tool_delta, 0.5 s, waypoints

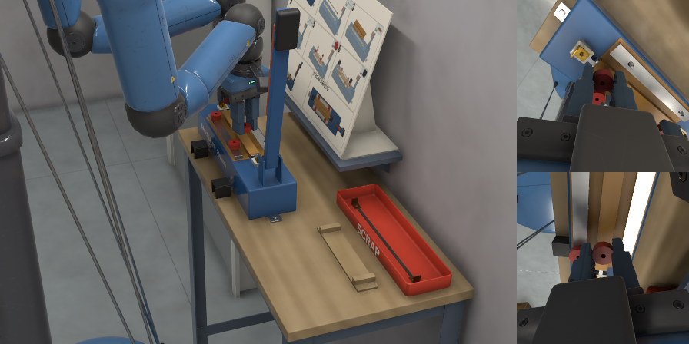R -25 856 1547, 0 100 0, 81 0 59, 23. L -61 855 1674, 0 100 0, 78 0 -62, 23. Base. Camera 974, 0 53 85, 100 0 0

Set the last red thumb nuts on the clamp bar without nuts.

R476521499499500413490 L508528503499500481490 B500500500
